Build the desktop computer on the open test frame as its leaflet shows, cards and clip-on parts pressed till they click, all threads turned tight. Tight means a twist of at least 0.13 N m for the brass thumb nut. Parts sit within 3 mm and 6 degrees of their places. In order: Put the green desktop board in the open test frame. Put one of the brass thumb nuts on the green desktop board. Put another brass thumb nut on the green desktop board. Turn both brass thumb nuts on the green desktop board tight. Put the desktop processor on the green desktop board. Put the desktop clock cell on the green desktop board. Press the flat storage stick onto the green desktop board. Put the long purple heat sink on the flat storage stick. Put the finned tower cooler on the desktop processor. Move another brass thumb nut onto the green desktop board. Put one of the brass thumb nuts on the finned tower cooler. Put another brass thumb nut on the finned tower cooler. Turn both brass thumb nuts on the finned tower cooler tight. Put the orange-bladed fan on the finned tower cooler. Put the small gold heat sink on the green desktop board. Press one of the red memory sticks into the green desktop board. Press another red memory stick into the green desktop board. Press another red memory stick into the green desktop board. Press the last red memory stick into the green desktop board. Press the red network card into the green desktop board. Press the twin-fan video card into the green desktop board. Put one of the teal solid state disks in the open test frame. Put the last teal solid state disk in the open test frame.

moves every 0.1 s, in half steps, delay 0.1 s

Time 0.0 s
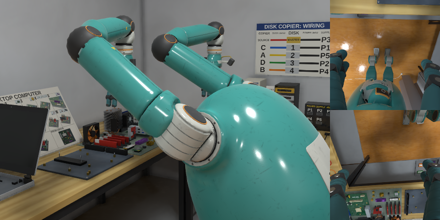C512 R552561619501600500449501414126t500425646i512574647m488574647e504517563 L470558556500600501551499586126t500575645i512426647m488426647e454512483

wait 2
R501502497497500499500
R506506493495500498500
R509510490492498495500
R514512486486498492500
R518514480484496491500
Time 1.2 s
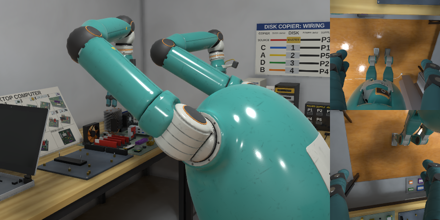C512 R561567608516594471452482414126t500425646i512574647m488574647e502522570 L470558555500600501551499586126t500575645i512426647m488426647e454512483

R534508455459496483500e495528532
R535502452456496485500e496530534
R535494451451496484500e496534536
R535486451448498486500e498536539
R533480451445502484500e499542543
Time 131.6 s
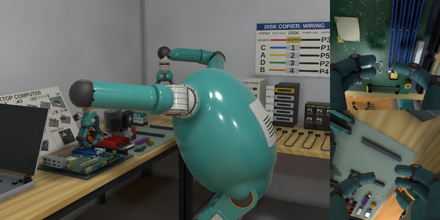C512 R502587748500600500600500502030t500476630i512523631m488523631e574540765 L429618622499600498548502588028t500523630i512478631m488478630e436552549

L606500554496500501500
L606504554e477500592
L608506553498500501500e481500603
L608510553498500501500e487506612
L605512552498500501500e493512618
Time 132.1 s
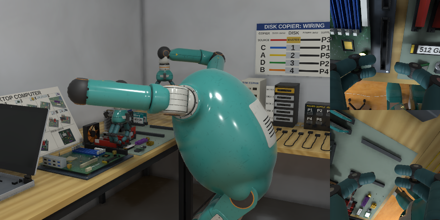C512 R502587748500600500600500502030t500476630i512523631m488523631e574540765 L458619636497600495548505587028t500523630i512478631m488478631e430553571

L592514546e503512610
L575514536497498499500e509508593
L543506522e507504553
R500500500 L515504507e502506516
Le499502498
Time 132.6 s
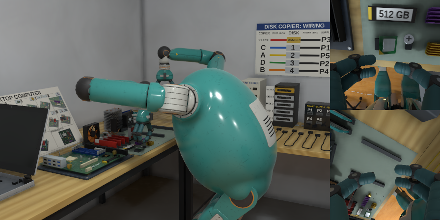C512 R502587748500600500600500502030t500476630i512523631m488523631e574540765 L480622647497600493547508588028t500523630i512478631m488478631e431555597

hold
hold
L496502501500502500500
L493504505502502499500
L491506505502502499500
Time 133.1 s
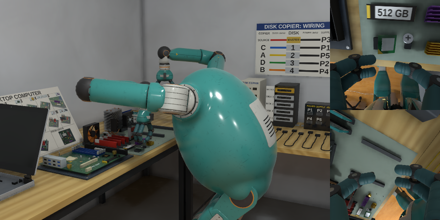C512 R502587748500600500600500502030t500476630i512523631m488523631e574539765 L479622647497600493548508587028t500523630i512478631m488478631e431555597

L491506505501502497500
L491506505501502497500
L491506505
L491506504
L491508504
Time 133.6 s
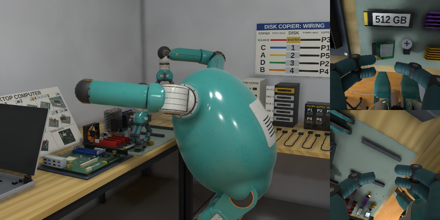C512 R502587748500600500600500502030t500476630i512523631m488523631e574539764 L477624649498600494550506587028t500523630i512478631m488478631e430557595

L493508505
L493508505
L493508505
L495508504
L496510501
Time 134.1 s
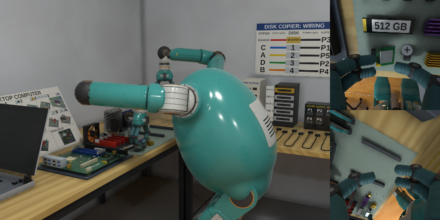C512 R502587748500600500600500502030t500476630i512523631m488523631e574539765 L475626650498600494549506587028t500523630i512478631m488478631e430558595

L498512501
L500510500
L500510500
L500510500
L500508500
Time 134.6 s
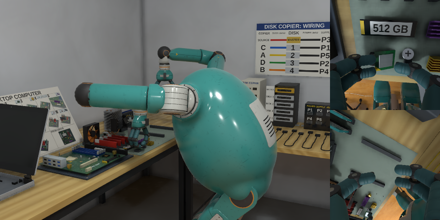C512 R502587748500600500600500502030t500476630i512523631m488523631e574539764 L474629650498600494550506587028t500523630i512478631m488478631e430560595

L500506500
L500504500
hold
hold
L500494500
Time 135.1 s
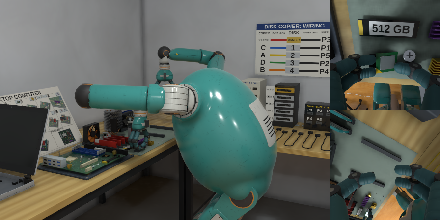C512 R502587748500600500600500502030t500476630i512523631m488523631e574539764 L474630650498600494549506587028t500523630i512478631m488478631e430561595

L500488500
L499486503
L500486504
L500490506
L500496506
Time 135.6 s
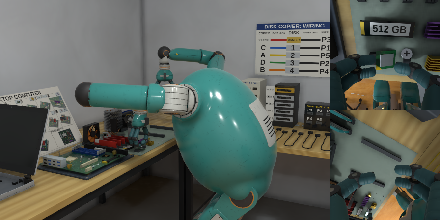C512 R502587748500600500600500502030t500476630i512523631m488523631e574539764 L474627651498600494549506587028t500523630i512478631m488478631e430559595

L499500503
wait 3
Lt500498500i500501500m500501500
Lt500496498i500502499m500502499
Lt500498500i500501500m500501500
Lt500498499i500502499m500502499
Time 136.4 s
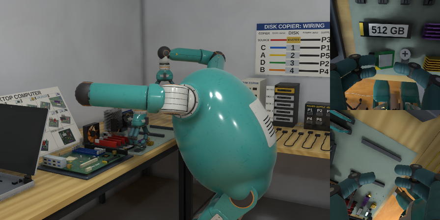C512 R502587748500600500600500502030t500476630i512523631m488523631e574539764 L474627651498600494549506587026t500522629i512479630m488479630e430559596

Lt500497499i500503499m500503499
Lt500496498i500503499m500503499
Lt500500501i500501501m500500501
Lt500501501i500500501m500500501
L500502500t500502502m500499501
L500506500
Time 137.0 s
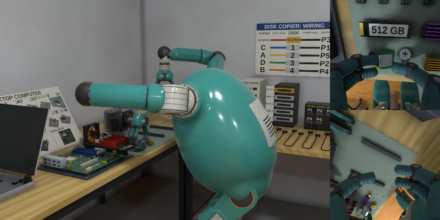C512 R502587748500600500600500502030t500476630i512523631m488523631e574539764 L474627651498600494549506587021t500519629i512481630m488481630e430559596

L500510500
L500510500
L500508500
L501508502502500499500
L501508502
